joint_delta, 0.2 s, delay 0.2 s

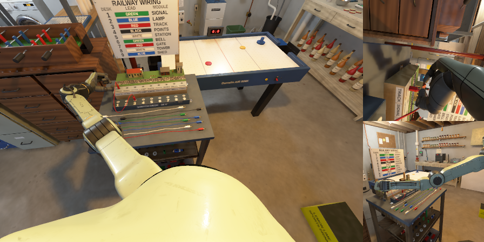R joints -59 62 29 -70 -64 15, 683 571 108, 65 -59 -49, 72 68 14, 11, tips 23 35 129, 24 78 131, 8 52 89, -13 48 80. Torso joints 548. Base. Camera 101 15 668, 57 12 -81, 20 -98 0

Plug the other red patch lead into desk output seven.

R493458667554439383499t500500500i500500500m500500500r500500500 B500500500
